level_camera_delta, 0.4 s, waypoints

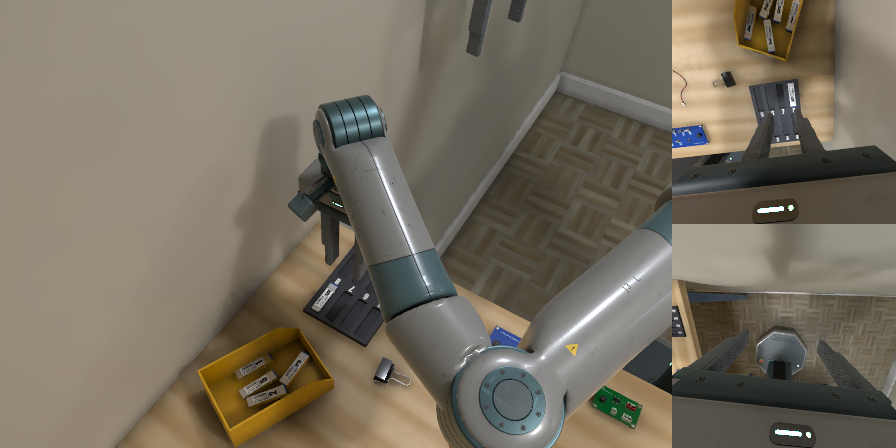R 280 579 926, 0 100 0, 65 0 76, 128. L 16 716 523, 0 100 0, -84 0 54, 38. Camera 811, 0 77 64, 100 0 0

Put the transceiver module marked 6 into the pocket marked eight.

R499500500500500500500 L506484496500500500503
